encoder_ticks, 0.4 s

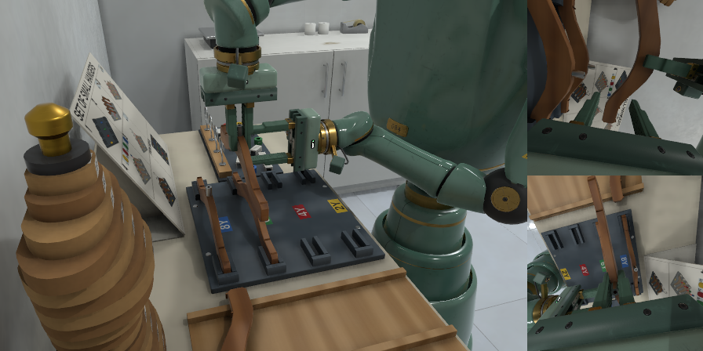R joints 91 3 -87 69 121 -112 23, 515 20 204, 0 -1 -100, 98 -18 0, 11. L joints 21 9 -68 103 -47 -71 8, 457 -45 159, 98 -19 0, 0 1 100, 52. Torso joints 355. Base. Camera 759 594 487, -39 -78 -49, -89 45 0
3087,2084,1061,2837,3420,779,2308,11,2288,2150,1269,3224,1514,1238,2143,52,355,0,0,2048

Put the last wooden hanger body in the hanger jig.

3089,2130,1059,2894,3427,776,2321,0,2268,2371,1316,3373,1545,1283,2188,52,355,0,0,2048
